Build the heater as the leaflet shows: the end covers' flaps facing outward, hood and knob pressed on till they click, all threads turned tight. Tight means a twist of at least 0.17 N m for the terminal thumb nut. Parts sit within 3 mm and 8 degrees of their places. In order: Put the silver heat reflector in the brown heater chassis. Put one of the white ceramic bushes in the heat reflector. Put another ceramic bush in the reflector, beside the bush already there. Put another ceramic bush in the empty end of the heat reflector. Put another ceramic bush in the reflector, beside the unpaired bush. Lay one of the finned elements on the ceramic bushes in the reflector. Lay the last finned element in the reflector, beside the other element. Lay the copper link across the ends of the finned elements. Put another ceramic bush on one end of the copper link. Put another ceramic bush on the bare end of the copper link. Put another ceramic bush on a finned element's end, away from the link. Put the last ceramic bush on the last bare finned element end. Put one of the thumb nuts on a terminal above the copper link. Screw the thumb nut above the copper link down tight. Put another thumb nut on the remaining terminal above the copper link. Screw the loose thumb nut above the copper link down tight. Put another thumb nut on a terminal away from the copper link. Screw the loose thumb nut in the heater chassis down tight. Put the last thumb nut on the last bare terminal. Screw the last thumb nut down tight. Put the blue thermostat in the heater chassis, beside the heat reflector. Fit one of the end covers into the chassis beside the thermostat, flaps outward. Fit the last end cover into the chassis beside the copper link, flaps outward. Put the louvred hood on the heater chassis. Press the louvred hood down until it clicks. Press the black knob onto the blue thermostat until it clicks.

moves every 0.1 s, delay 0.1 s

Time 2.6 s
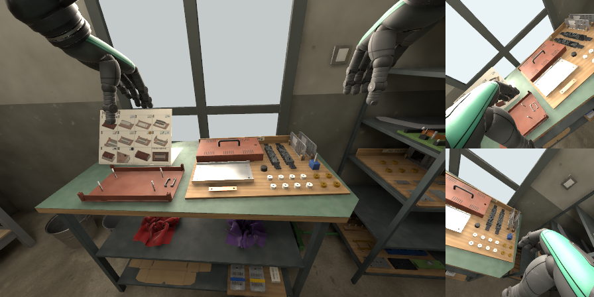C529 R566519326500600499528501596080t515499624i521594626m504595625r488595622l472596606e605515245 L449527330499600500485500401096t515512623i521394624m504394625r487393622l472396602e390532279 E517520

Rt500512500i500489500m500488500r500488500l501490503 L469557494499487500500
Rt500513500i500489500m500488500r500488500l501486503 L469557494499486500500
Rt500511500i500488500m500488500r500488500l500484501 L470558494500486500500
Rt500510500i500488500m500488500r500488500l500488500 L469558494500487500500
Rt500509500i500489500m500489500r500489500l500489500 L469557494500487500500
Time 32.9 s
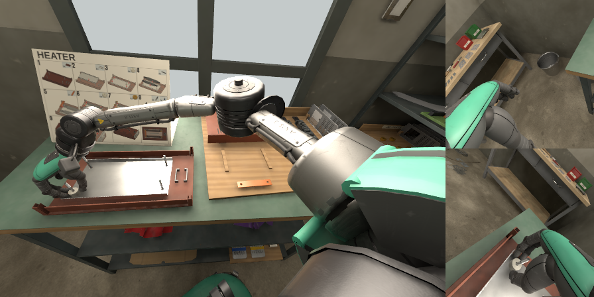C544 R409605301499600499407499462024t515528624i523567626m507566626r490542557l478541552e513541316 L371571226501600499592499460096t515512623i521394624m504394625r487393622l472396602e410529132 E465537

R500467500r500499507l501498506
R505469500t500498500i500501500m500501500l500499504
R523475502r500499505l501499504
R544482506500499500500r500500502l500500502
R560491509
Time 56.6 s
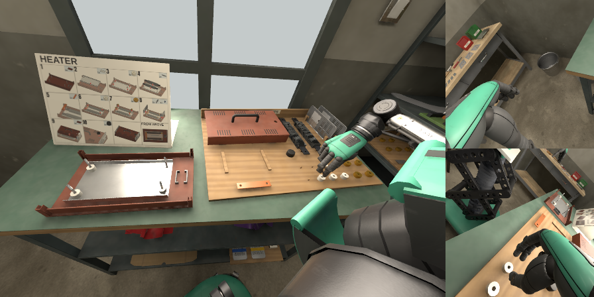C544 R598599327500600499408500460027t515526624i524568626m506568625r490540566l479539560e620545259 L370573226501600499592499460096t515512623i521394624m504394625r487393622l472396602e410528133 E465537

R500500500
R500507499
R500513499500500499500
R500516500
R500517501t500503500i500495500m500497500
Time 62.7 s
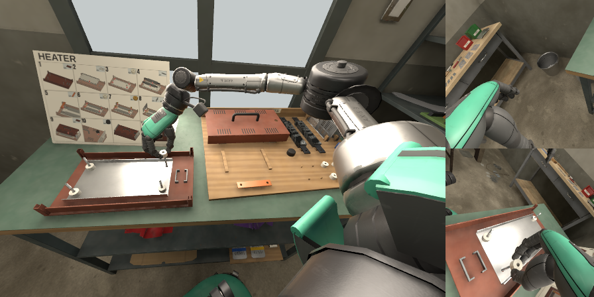C544 R463593330501600500420501440013t514532624i524559626m506561625r490543556l478542551e559532324 L370572226501600499592499460096t515512623i521394624m504394625r487393622l472396602e410529132 E465537

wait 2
R500500499
R501500498
R501502498
R501503500
R500504500
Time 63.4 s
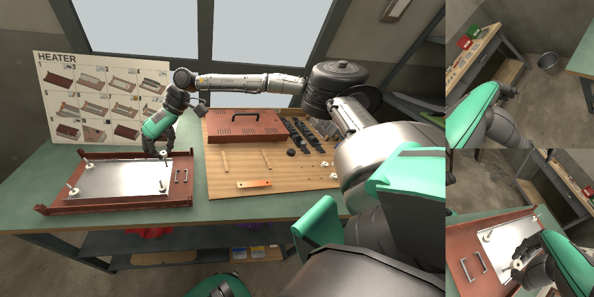C544 R463593329501600500420501441013t514532624i524559626m506561625r490543556l478542551e560532324 L370572226501600499592499460096t515512623i521394624m504394625r487393622l472396602e410529132 E465537

R500505500
R500506499
R500504500t502512496
R500501500
hold
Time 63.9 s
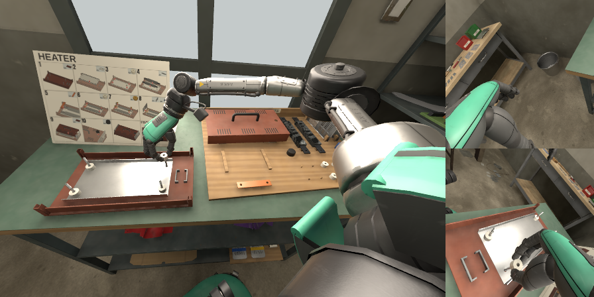C544 R463596329501600500420501440013t514532624i524559626m506561625r490543556l478542551e559533324 L370572226501600499592499460096t515512623i521394624m504394625r487393622l472396602e410529132 E465537

hold
hold
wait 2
R501499499
hold
hold
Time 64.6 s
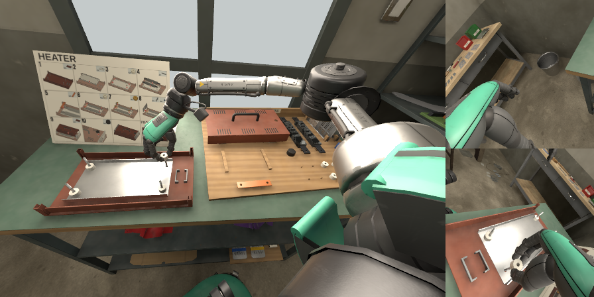C544 R463596329501600500420501440013t514532624i524559626m506561625r490543556l478542551e559533324 L370572226501600499592499460096t515512623i521394624m504394625r487393622l472396602e410529132 E465537

R500502500
R500510500499499500500
R500519500498499500500
R500524501498500501500
R500524501498500501500t501509498i499495499m500497499
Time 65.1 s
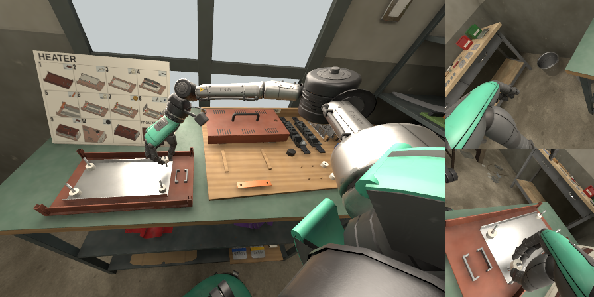C544 R463600329501600499420500440013t514532624i524559626m506560625r490543556l478542551e559535324 L370572226501600499592499460096t515512623i521394624m504394625r487393622l472396602e410529132 E465537

R501516500t500503500i500498500m500499500
R500508500t500499500i500501500m500501500
R500502500t500499500m500501500
Rt500498499i500502499m500502499
Rt500498500i500503500m500503500
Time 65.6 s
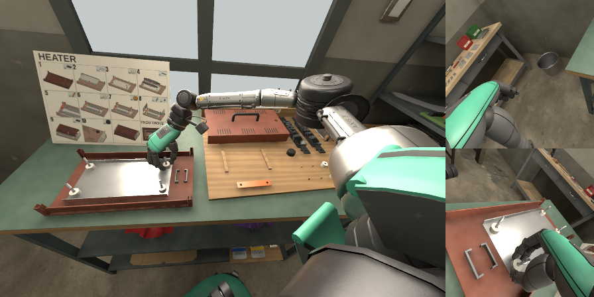C544 R463607329500600497420498440016t514530624i524561626m506562625r490543556l478542551e558538324 L370572226501600499592499460096t515512623i521394624m504394625r487393622l472396602e410529132 E465537

Rt500496500i500505500m500504500
Rt500497500
R500496500t501499500i500504500r500500503l500500503
R500483500t501494500i500508500m500507500r500499503l500499503
R500468500t501491500i500510499m500510500r500498507l501498506
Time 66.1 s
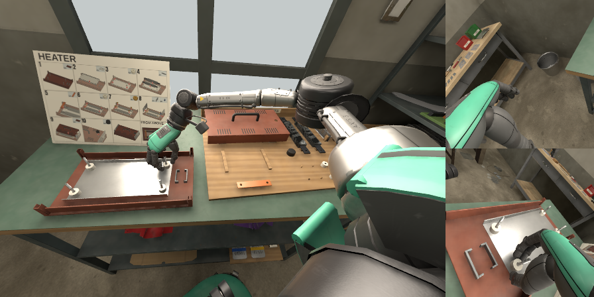C544 R463606329500600497420498440024t514527624i524566626m506566625r490542557l478541552e558538324 L370572226501600499592499460096t515512623i521394624m504394625r487393622l472396602e410529132 E465537

R500459500r500499503l500499504
R500461500i500504500l500500503
R500475499r500500502l500500502
R500491499
hold
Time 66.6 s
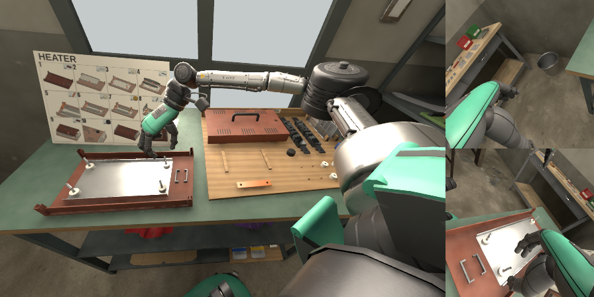C544 R463590329500600497420498440043t515518624i524576625m506576625r490541562l478540558e560532324 L370572226501600499592499460096t515512623i521394624m504394625r487393622l472396602e410529132 E465537

Rr500500502l501500501
Rr500500502
Rr500500502e500504500
Rl500499501e501511500
Re501516500
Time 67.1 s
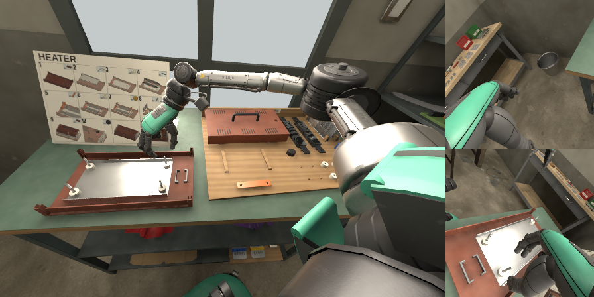C544 R463590329500600497420498440043t515518624i524576626m506576625r490541565l479540559e560533324 L370572226501600499592499460096t515512623i521394624m504394625r487393622l472396602e410529132 E465537

Re501518500
hold
R501500500
hold
hold
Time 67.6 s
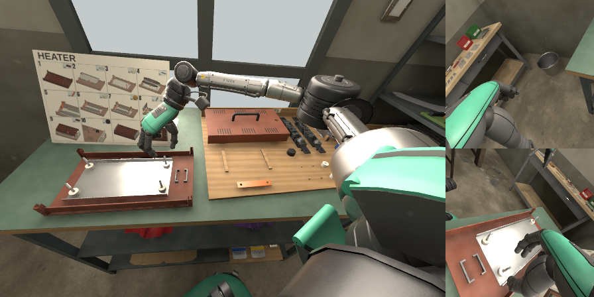C544 R463589329500600497420498440043t515518624i524576626m506576625r490541566l478539560e560538324 L370572226501600499592499460096t515512623i521394624m504394625r487393622l472396602e410529132 E465537

R500500500
hold
R511497505500498500500
R532491514500494500500
R551489523500487500500
R562494527500479500500
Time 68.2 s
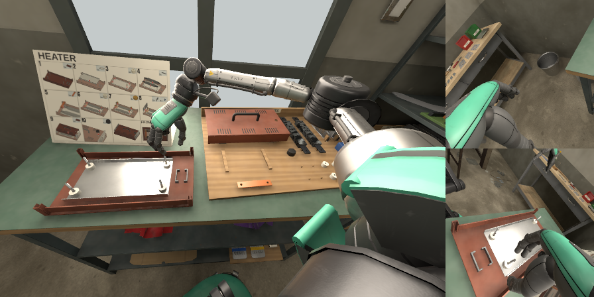C544 R472587333500600497424498435043t515518624i524576626m506576625r490541566l478539560e564538323 L371572226501600499592499460096t515512623i521394624m504394625r487393622l472396602e411529132 E465537

R565499529500471500500
R565500529500464500500
R565500530500457499500
R566500529500451499500
R559499526500453499500e493489502
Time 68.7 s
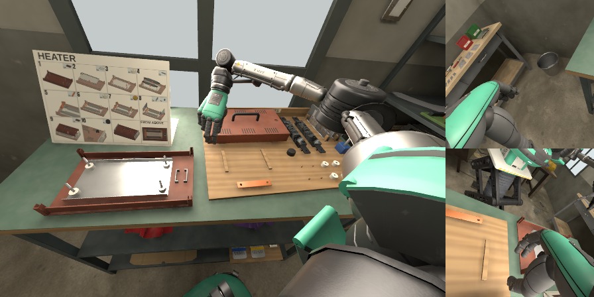C544 R505587349500600498476498403043t515518624i524576626m506576625r490541566l478539560e571538321 L370572226501600499592499460096t515512623i521394624m504394625r487393622l472396602e410529132 E465537

R547499521500460499500e493473502
R538499517500466499500e494465500
R537499516500467499500e497468498
R547499521501461499500e503472496
R557499526501453499500e516481492
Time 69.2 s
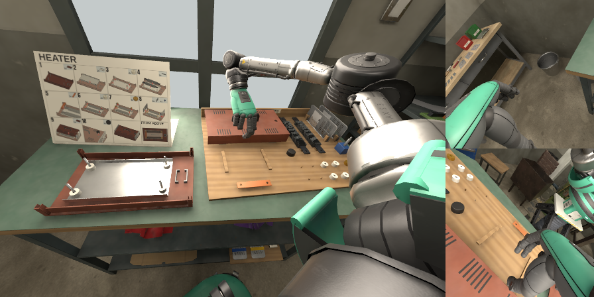C544 R529587359500600498543498410043t515518624i524576626m506576625r490541566l478539560e569527322 L370572226501600499592499460096t515512623i521394624m504394625r487393622l472396602e410529132 E465537

R563498528501449500500e528491488
R566500528500449499500e537501484
R566499529501452499500e542506480
R566500529501457499500e545515476
R565501529501463500500e543521475
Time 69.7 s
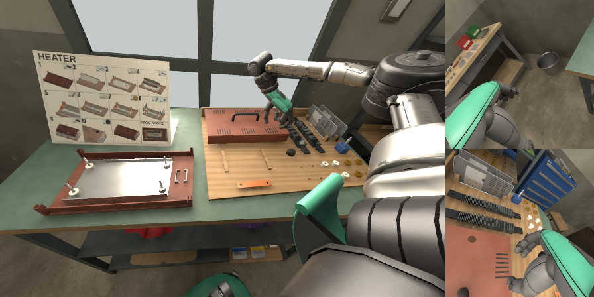C544 R562586374500600499597500475043t515518624i524576626m506576625r490541566l478539560e584523314 L370572226501600499592499460096t515512623i521394624m504394625r487393622l472396602e410529132 E465537

R564504529501470499500e534522476
R557511525502480499500e521518483
R545520520502488499500e511513490
R525523512e503507497
R509521505501498499500e499504500
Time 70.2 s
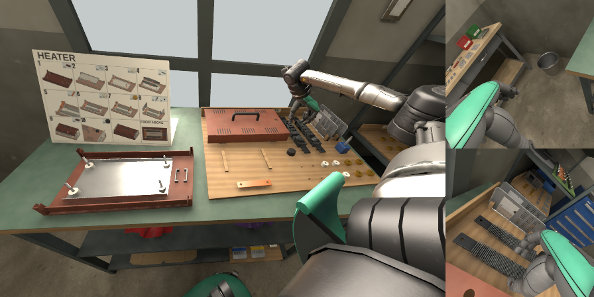C544 R590592386500600499599500515043t515518624i524576626m506576625r490541566l478539560e598532305 L370572226501600499592499460096t515512623i521394624m504394625r487393622l472396602e410529132 E465537

R501512501e498503500
hold
hold
hold
R500507499
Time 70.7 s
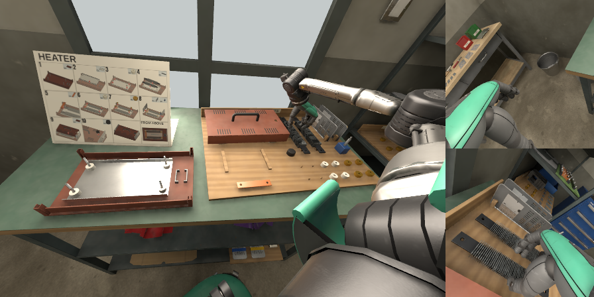C544 R591597387500600500599500515043t515518624i524576626m506576625r490541566l478539560e598534305 L370572226501600499592499460096t515512623i521394624m504394625r487393622l472396602e410529132 E465537

R500514498501500499500
R501517498
R501516500t500502500i500497500m500498500
R500512500t500505500i500494500m500495500
R500507500
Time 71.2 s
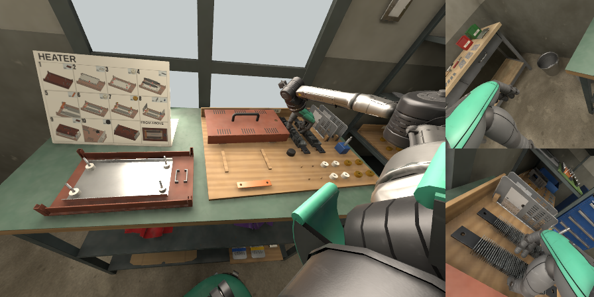C544 R591604386501600500599499515041t515518624i524574626m506575625r490541566l478539560e598534305 L370572226501600499592499460096t515512623i521394624m504394625r487393622l472396602e410529132 E465537

R500503500t500504500i500494500m500495500
R500502500t500503500i500499500m500495500
Rt500498500
Rt500504499i499496499m500499499
Rt501512498i499492498m500496498r500500498l501501498
Rt502521495i499489497m500493497r500500497
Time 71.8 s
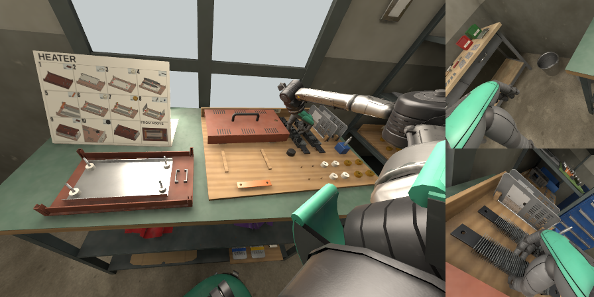C544 R591606386501600500599499515033t515521624i524569626m506570625r490541566l478539560e597535306 L370572226501600499592499460096t515512623i521394624m504394625r487393622l472396602e410529132 E465537

Rt502521495i499489497m500491497l501500497
Ri498488497r500500497l501500497
R500496500t502520495i498488497m500491497r500500497
R500491500l500500498
R500480500r500500497l500500498
